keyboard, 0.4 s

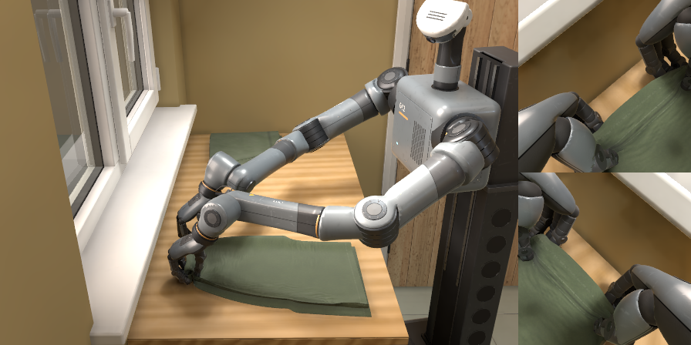R -188 861 1296, 10 99 -5, -97 9 -21, 3, tips 17 37 123, 24 57 124, 6 56 125, -13 50 121. L -190 861 1154, 7 100 6, 99 -6 -13, 6, tips 17 -31 124, 24 -54 125, 6 -52 125, -13 -47 121. Base. Camera 880, -1 45 89, 100 2 0

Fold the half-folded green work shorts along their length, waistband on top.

R> r1 s1 x3 L> d1 r1 x6 thumb 3 -17 -11 index -1 12 -6 middle 0 7 -3
